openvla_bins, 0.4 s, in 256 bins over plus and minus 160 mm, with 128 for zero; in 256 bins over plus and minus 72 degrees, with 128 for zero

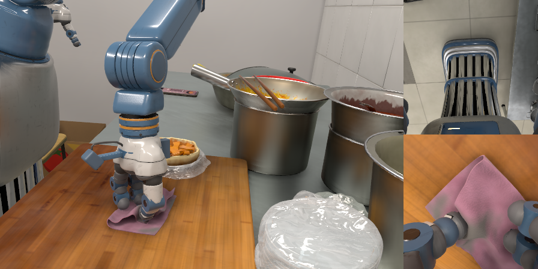R -95 111 582, 0 97 24, -58 -20 79, 32, tips 0 -14 116, 15 40 117, -15 41 117. L -498 -325 1240, -8 94 33, 99 10 -5, 115, tips 0 72 116, 15 -71 117, -15 -71 117. Camera 360, 8 -94 -34

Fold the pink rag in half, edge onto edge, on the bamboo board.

128 131 128 136 127 134 71 128 128 128 128 128 128 128 128 128 128 128 128 128 128 128 255 128 128 128 128 128 128 128 128 128
